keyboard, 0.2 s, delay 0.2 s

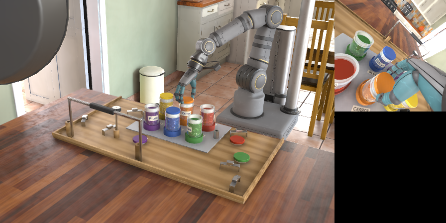R 84 588 1389, 2 100 -1, -77 1 -63, 46, tips 13 9 104, 20 68 105, 5 68 105. Base. Camera 705, 1 42 91, 100 -2 0

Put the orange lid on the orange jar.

> r1 z5 thumb -1 -21 3 index 1 13 1 middle 0 12 2
